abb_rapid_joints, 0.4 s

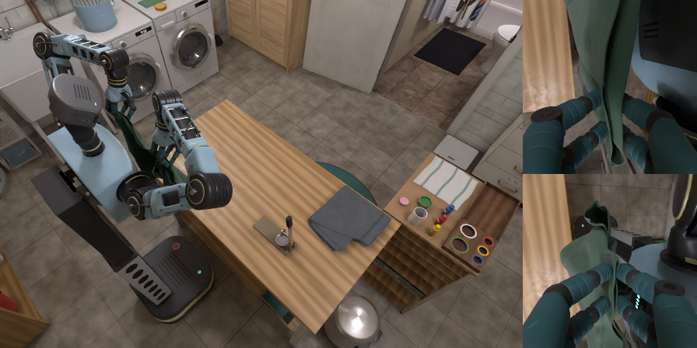R joints 148 51 -101 127 156 -100 -102, 208 -143 510, -29 1 -96, -96 0 29, 0, tips 19 -4 131, 19 11 133, -19 9 132, -19 -6 131. L joints 153 49 -105 127 -22 98 -104, 206 139 510, -28 0 -96, -96 0 28, 0, tips 20 3 132, 19 -12 132, -19 -7 132, -19 8 132. Torso joints 876. Base. Camera -21 -810 1334, 41 40 -82, 70 -71 1
T_ROB_R: MoveAbsJ [148.0,50.7,-100.8,127.2,156.2,-99.7,-102.1], vmax, fine, tool0;
T_ROB_R: g_MoveTo 0.0;
T_ROB_R: Set_thumb [19.5,-4.0,131.3];
T_ROB_R: Set_index [18.6,11.4,133.1];
T_ROB_R: Set_middle [-18.6,9.3,132.4];
T_ROB_R: Set_ring [-18.6,-6.3,130.8];
T_ROB_L: MoveAbsJ [153.0,49.2,-105.4,127.2,-22.2,98.0,-104.0], vmax, fine, tool0;
T_ROB_L: g_MoveTo 0.0;
T_ROB_L: Set_thumb [19.8,3.5,131.9];
T_ROB_L: Set_index [18.6,-12.0,131.9];
T_ROB_L: Set_middle [-18.6,-7.3,132.0];
T_ROB_L: Set_ring [-18.6,8.1,132.3];
Set_torso [875.6];
Set_base [0.0,0.0,0.0];

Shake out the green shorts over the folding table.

T_ROB_R: MoveAbsJ [147.4,51.2,-101.1,128.4,155.3,-98.7,-102.2], vmax, fine, tool0;
T_ROB_R: g_MoveTo 0.3;
T_ROB_R: Set_thumb [18.7,21.6,115.3];
T_ROB_R: Set_index [18.6,-29.7,104.3];
T_ROB_R: Set_middle [-18.6,-28.2,104.4];
T_ROB_R: Set_ring [-18.6,28.5,105.4];
T_ROB_L: MoveAbsJ [152.4,49.7,-105.7,128.5,-23.0,97.0,-103.9], vmax, fine, tool0;
T_ROB_L: g_MoveTo 0.5;
T_ROB_L: Set_thumb [18.4,-23.0,114.3];
T_ROB_L: Set_index [18.6,27.3,105.0];
T_ROB_L: Set_middle [-18.6,29.6,103.8];
T_ROB_L: Set_ring [-18.6,-28.4,104.8];
Set_torso [833.9];
Set_base [-0.1,0.0,0.0];
